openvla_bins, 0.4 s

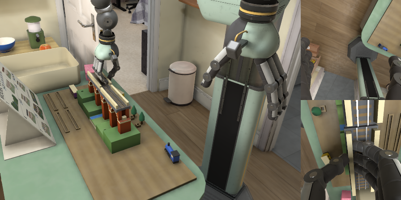R -173 -90 1164, -8 86 51, -87 19 -46, 2, tips 0 -10 144, 23 9 146, 0 9 146, -23 9 147. L 175 -14 570, -2 85 53, -76 -35 54, 126, tips 0 76 145, 23 -74 147, 0 -74 147, -23 -74 147. Base. Camera 729, 2 -85 -53

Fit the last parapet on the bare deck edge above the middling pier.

128 129 129 128 128 128 0 128 128 128 128 128 128 128 128 128 128 128 128 128 128 128 128 128 128 255 128 128 128 128 128 128 128 128 128 128 128 128 128 128 128
